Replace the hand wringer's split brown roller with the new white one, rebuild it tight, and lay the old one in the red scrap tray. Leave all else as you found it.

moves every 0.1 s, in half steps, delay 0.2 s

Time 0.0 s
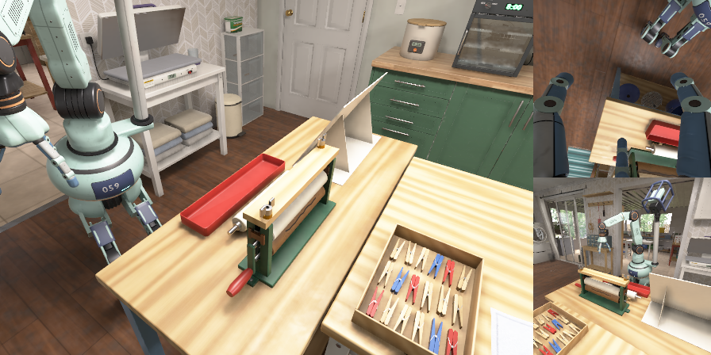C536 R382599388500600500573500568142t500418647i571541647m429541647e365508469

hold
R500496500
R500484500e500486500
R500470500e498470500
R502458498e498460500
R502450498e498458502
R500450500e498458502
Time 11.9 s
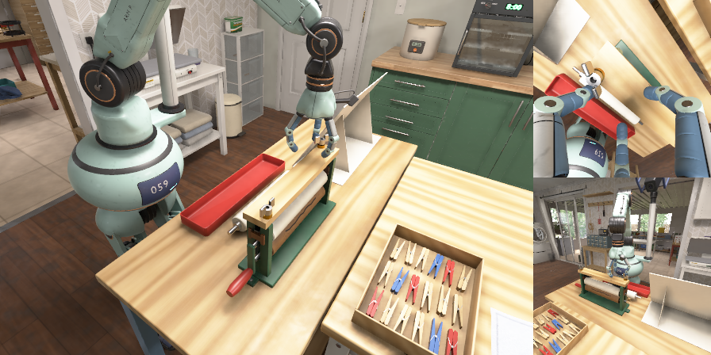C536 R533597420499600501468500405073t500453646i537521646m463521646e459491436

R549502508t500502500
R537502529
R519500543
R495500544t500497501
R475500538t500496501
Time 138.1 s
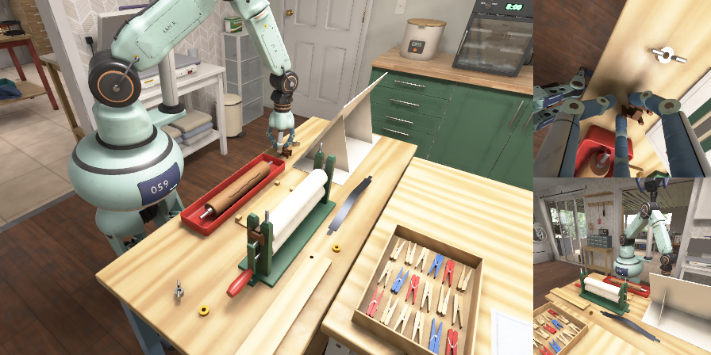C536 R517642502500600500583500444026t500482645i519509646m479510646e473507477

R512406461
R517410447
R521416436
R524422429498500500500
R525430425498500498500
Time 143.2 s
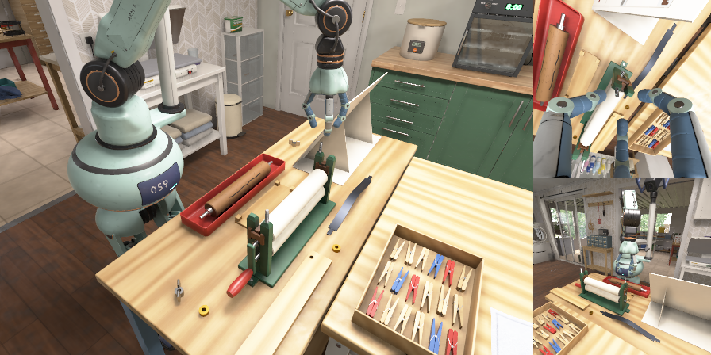C536 R544586435506600497582493444052t500466647i529517647m471517647e461492443

R566560492503502503500
R562578493503502503500
R556586492
R546594494500500502500
R540598496
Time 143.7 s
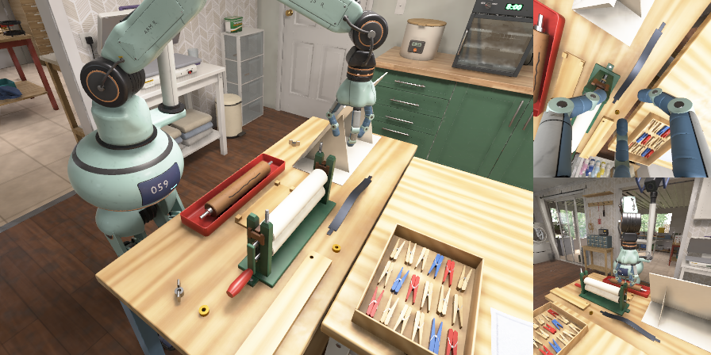C536 R561600433501600500582499443052t500466647i529517647m471517647e480511440

R534600495502500500500
R528600496
R518592496
R510578498
R506558499
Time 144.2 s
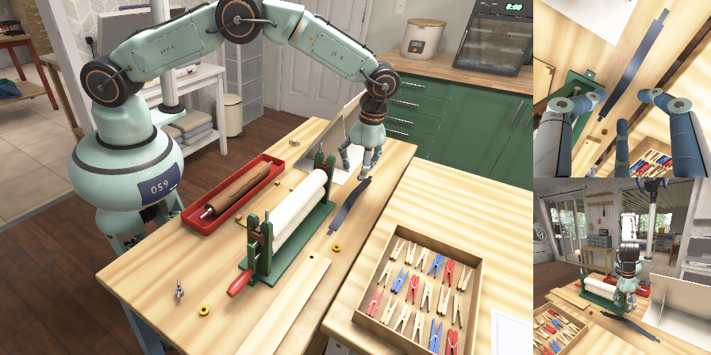C536 R570626432499600501582501443052t500466647i529517647m471517647e491532439

R502540500
R502518500
hold
hold
hold
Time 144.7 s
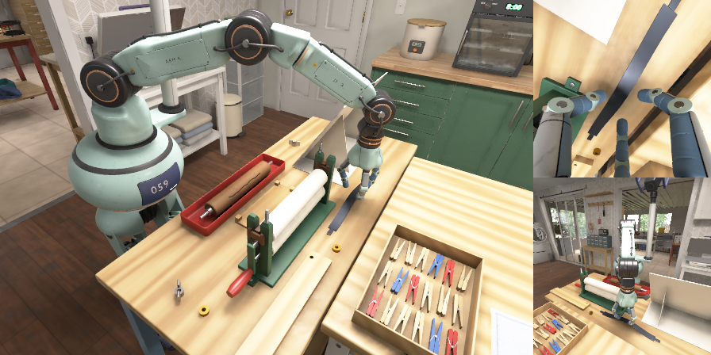C536 R571638431500600501582500443052t500466647i529517647m471517647e493537439

hold
R498518500
R498534500498500500500
R500538500
R500534502t500506500i494497500m505497500
R500528500t500512500i489494500m510494500
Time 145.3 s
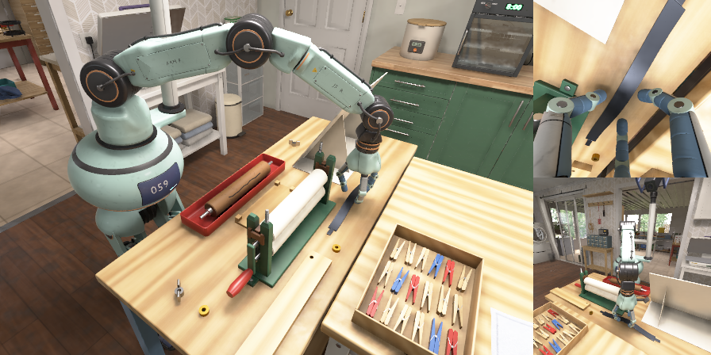C536 R571643431500600500582500443052t500466647i529517647m471517647e494541439

R500518500t500512500i489494500m511494500
R500510500t500503499i498498499m503498499
Rt500503499i496497498m504498498
Rt500504500i496498500m504497500
Rt500502500i497498500m502498500
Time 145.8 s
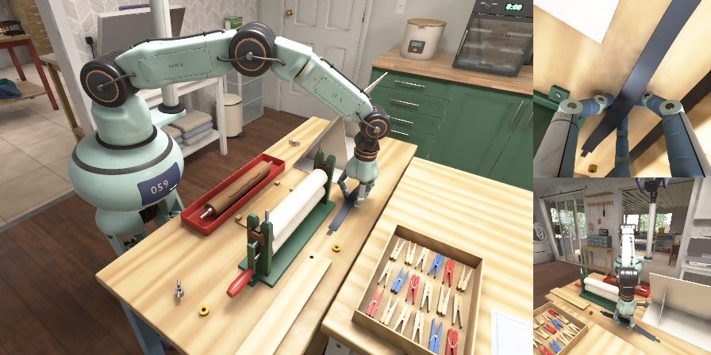C536 R571648431500600500582500443030t500477646i520511646m480512646e495544439

Ri498499500m502499500
Rt500501500i497498499m503498499
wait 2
Rt500502499
hold
R498496500
R500480500
R500458498
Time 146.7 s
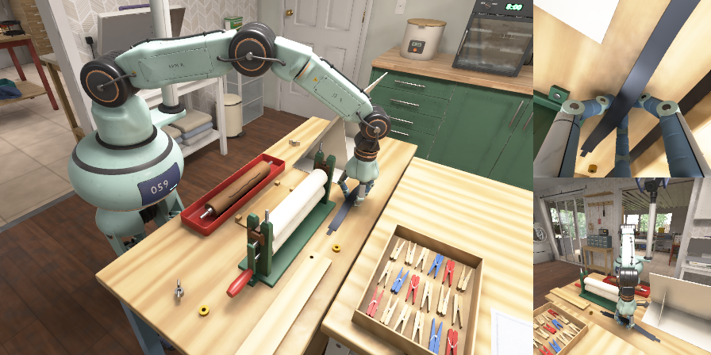C536 R571648431500600500582500443021t500481646i515510646m484510646e495543439

R495428497
R492402493
R485392489
R478392484
R469394480500500502500
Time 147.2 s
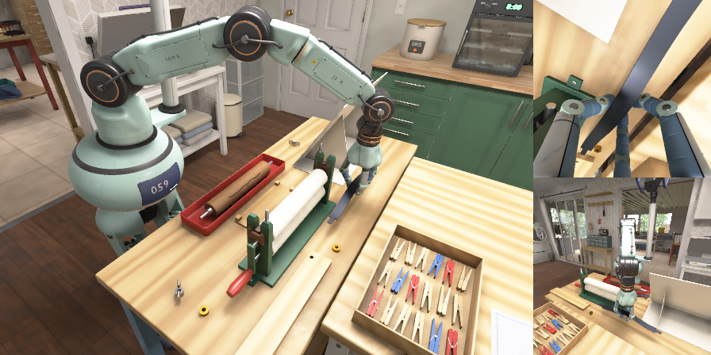C536 R570630430500600500582500443021t500480646i515510646m485510646e490529439

R460398474
R452406467
R445414461
R437420456
R430428452
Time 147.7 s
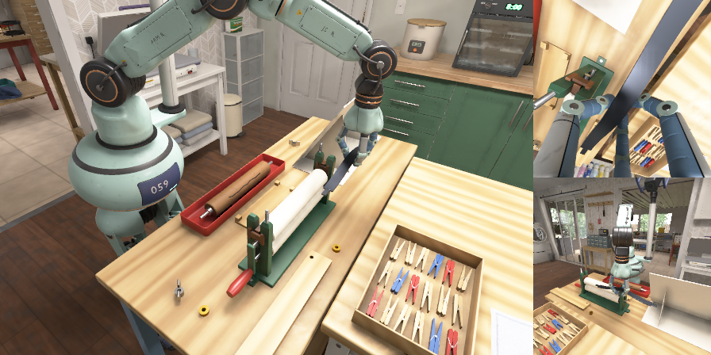C536 R560603423500600500582500443021t500480646i515510646m485510646e477508436

R423440447500500500500
R418452442
R414468441
R414486441500498502500
R426510448
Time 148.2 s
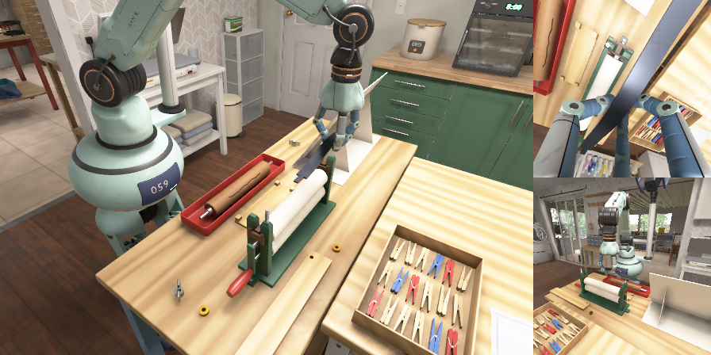C536 R539587409501600500582499443021t500480646i515510646m485510646e459492431

R442528459
R466534475
R485532489
R497518497
hold
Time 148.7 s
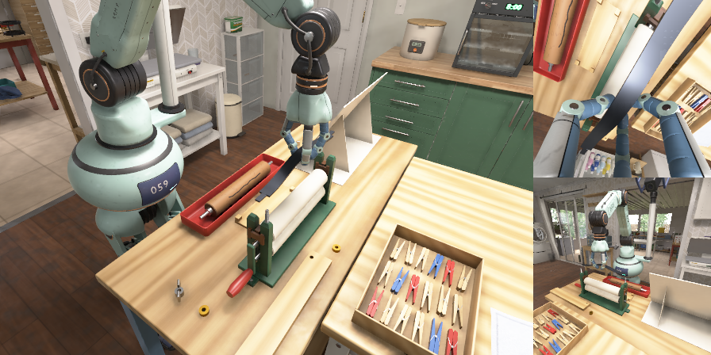C536 R524592398501600500583500444021t500480646i515510646m485510646e453488428

hold
hold
hold
R500514502496498499500
R500528502494498499500
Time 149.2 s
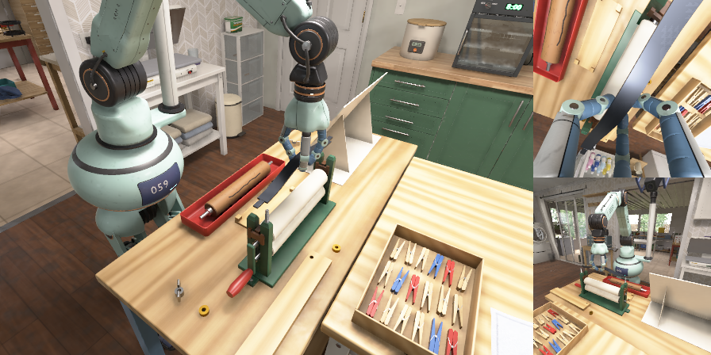C536 R524594398500600500583500444021t500480646i515510646m485510646e453489428

R500534502
R500536500
R498538500
R498538500
R500530500
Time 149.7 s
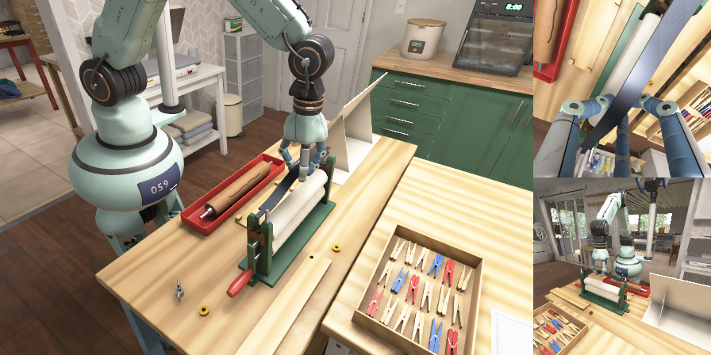C536 R523603398501600497583498444021t500480646i515510646m485510646e456491427

R500524500
R500518500
R500514500
R500510500t500498500i502500500m498501500
Rt500492501i508504501m492504501
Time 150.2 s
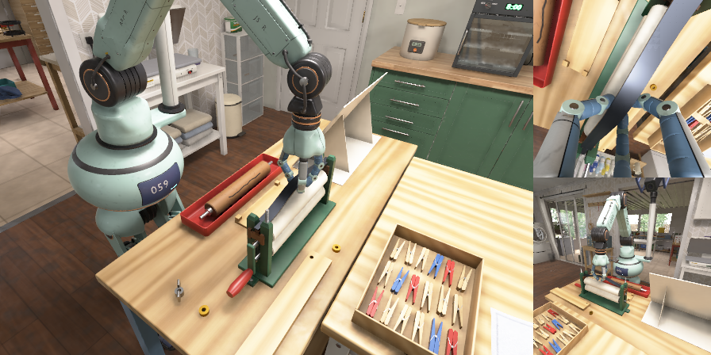C536 R524610398501600497583498444021t500480646i515510646m485510646e459494426

Rt500489501i512506501m488506501
Rt500491500i511506500
hold
hold
R500482500t500499500
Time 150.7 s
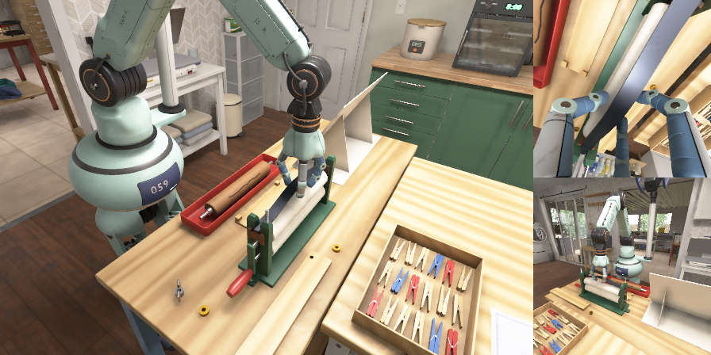C536 R524610398501600497583498444047t500468647i527516647m473515647e459494426

R500460498t500494500i505503500m495503500
R498436492t500482500i515508500m485509500
R496420482t500477500i520511500m479512500
R496418460i516509500
R494422434
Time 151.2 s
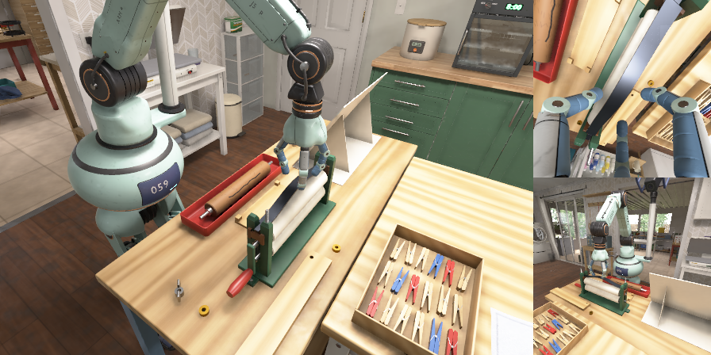C536 R523595395501600497583498444086t500448647i544525647m456525647e454490427

R489440412502500502500
R487460401
R488484394502502502500
R488504394
R488528398
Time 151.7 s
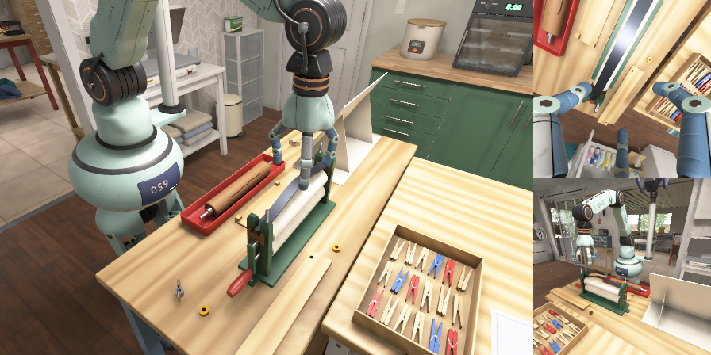C536 R520584370500600500583499444097t500444647i549528647m451528647e452491419

R488548404500500500500
R490568414500502500500
R493580428
R494592442
R494600454
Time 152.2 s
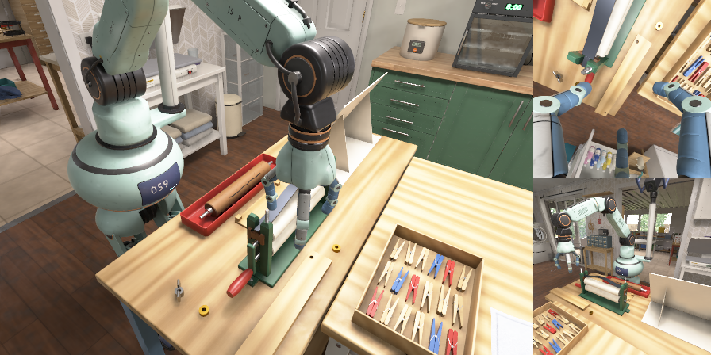C536 R517598348500600501582500443097t500444647i549528647m451528647e457505403

R495606466500500500500
R497606476
R497600484
R498592490
R499568496
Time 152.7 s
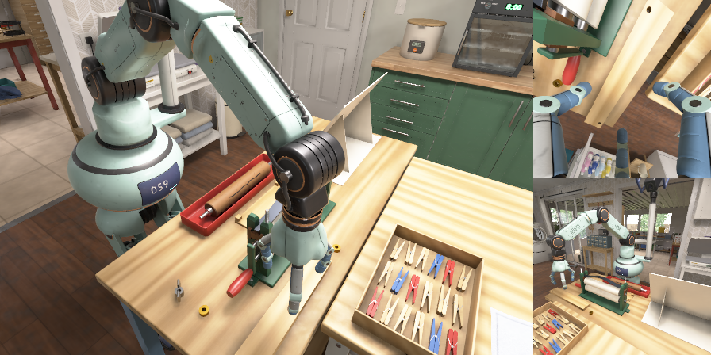C536 R516626339500600501582501443097t500444647i549528647m451528647e463521393

R500548500
R500524502
R500508502
hold
hold
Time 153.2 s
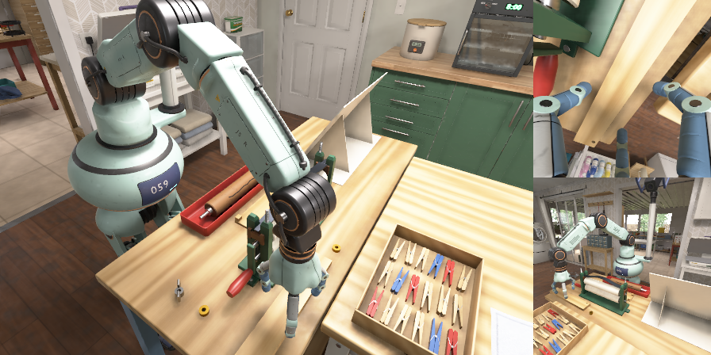C536 R516637339500600501582500443097t500444647i549528647m451528647e465527391

hold
R502512498
R503526497
R503534497498500500500
R502536500
R500530500
R500522500t500507500i495497500m505497500
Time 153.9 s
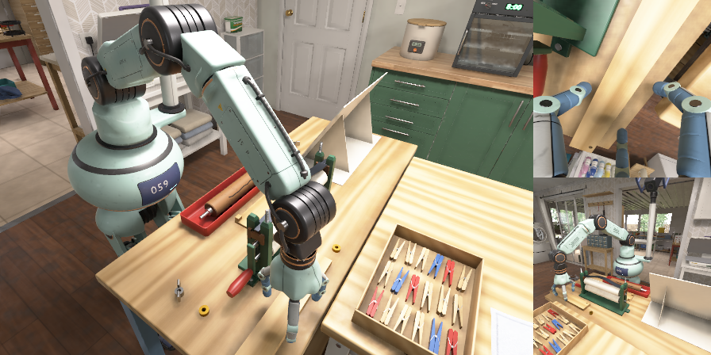C536 R517643338500600500582500443097t500444647i549528647m451528647e466531389

R500516500t500513500i490494500m510494500
R500514500i490494500m510494500
Rt500499500i490494500m510494500
Ri489494500m511494500
Ri501501500m511494500
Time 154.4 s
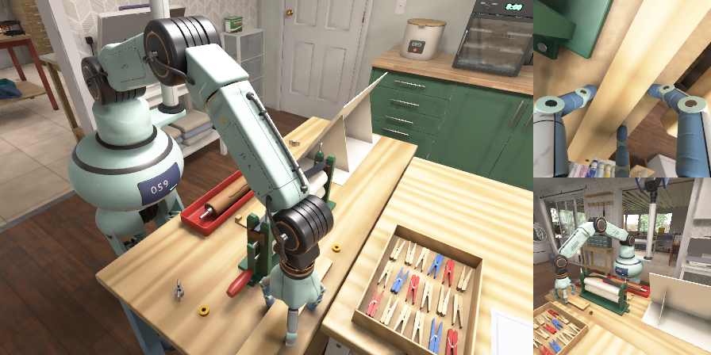C536 R516648338500600500582500443077t500453647i540523647m460523647e467534389

Rm511493500
Rt500501500i498498500m502498499
Rt500507499i490494498m504496497
Rt500512499i484490497m508494496
Rt500513499i485491496m511492496
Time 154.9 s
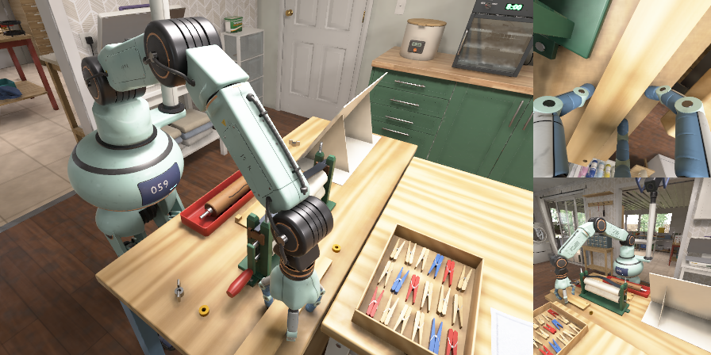C536 R517648338500600500582500443069t500449647i536521647m471518647e467534389

Rt500513499i491493498m509492497
Rt500515498i494492498m508490497
Ri497492498m505490497
Rt500514498i497491498
hold
R500500500i498490498m504489498
hold
Rm503489498
R500498500
R500482500
